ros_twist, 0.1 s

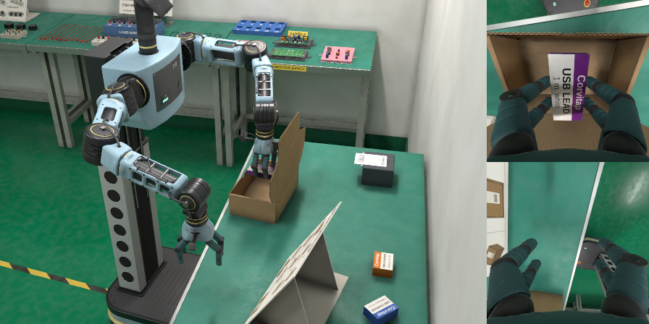R 457 -523 140, -2 9 -100, -97 -26 0, 88, tips 19 -52 131, 19 52 131, -19 52 131, -19 -52 131. L 473 -26 122, 0 0 -100, 3 100 0, 44, tips 19 30 131, 19 -29 131, -19 -30 131, -19 30 131. Base. Camera 1017 -1606 1193, -31 79 -53, 94 35 -2

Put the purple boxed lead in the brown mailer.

right_twist: {linear: {x: 0.000, y: 0.000, z: 0.000}, angular: {x: 0.00, y: 0.00, z: 0.00}}
right_gripper: {position: 0.088}
right_thumb: {thumb_x: 0.000, thumb_y: 0.000, thumb_z: 0.000}
right_index: {index_x: 0.000, index_y: 0.000, index_z: 0.000}
right_middle: {middle_x: 0.000, middle_y: 0.000, middle_z: 0.000}
right_ring: {ring_x: 0.000, ring_y: 0.000, ring_z: 0.000}
left_twist: {linear: {x: 0.003, y: 0.002, z: -0.098}, angular: {x: 0.00, y: 0.00, z: 0.00}}
left_gripper: {position: 0.029}
left_thumb: {thumb_x: 0.000, thumb_y: 0.000, thumb_z: 0.000}
left_index: {index_x: 0.000, index_y: 0.000, index_z: 0.000}
left_middle: {middle_x: 0.000, middle_y: 0.000, middle_z: 0.000}
left_ring: {ring_x: 0.000, ring_y: 0.000, ring_z: 0.000}
cmd_vel: {linear: {x: 0.000, y: 0.000}, angular: {z: 0.00}}
